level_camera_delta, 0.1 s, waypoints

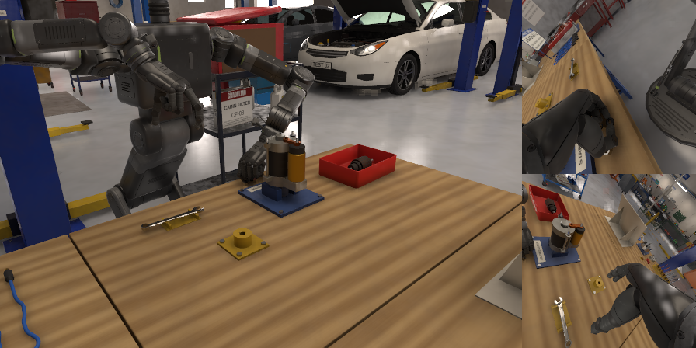R -198 230 872, 0 100 0, 97 0 -23, 92, tips 15 -7 124, 24 100 125, 6 100 125, -10 40 66, -22 39 59. L -39 516 1165, 0 100 0, 79 0 62, 5, tips 17 -31 107, 18 -59 108, 6 -44 74, -10 -40 66, -22 -39 59. Base. Camera 1312, -1 39 92, 100 2 0

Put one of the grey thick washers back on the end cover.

R500500500500499500500t500500500i500500500m501500500r500500500l500500500 L500500500499499500496t501497498i501503498m500500497r500500497l501500497 B501500500
